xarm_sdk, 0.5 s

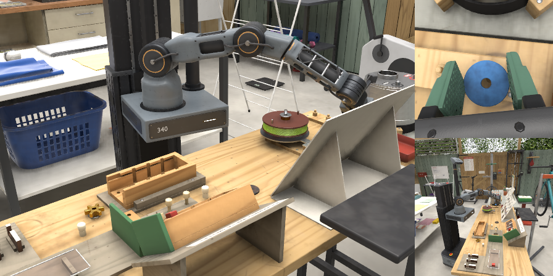R 408 577 58, -33 63 -70, 88 48 1, 47. Base. Camera 1475 -488 630, -83 38 -41, 43 90 -2
arm.set_servo_cartesian([408.0, 577.0, 57.7, 179.0, -45.3, 119.3])
arm.set_gripper_position(428)
base.move(0.0, 0.0, 0.0)

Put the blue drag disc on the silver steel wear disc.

arm.set_servo_cartesian([376.8, 472.9, 116.4, 179.5, -45.0, 130.8])
arm.set_gripper_position(338)
base.move(0.2, 0.0, 0.0)
